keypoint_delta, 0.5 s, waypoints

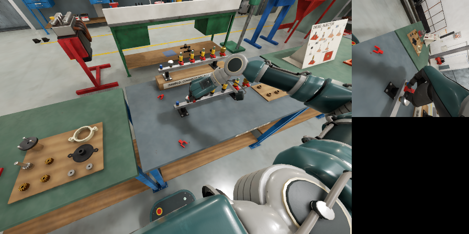R 87 405 406, -16 91 38, -92 -1 -38, 2, tips 15 35 124, 17 58 126, 6 45 63, -10 42 56, -22 42 51. Base. Camera 554, 0 80 60, 100 0 0

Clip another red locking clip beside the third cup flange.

R645480555498501498506501502t501514496i502486495m500500500r500500500l500500500 B500500500
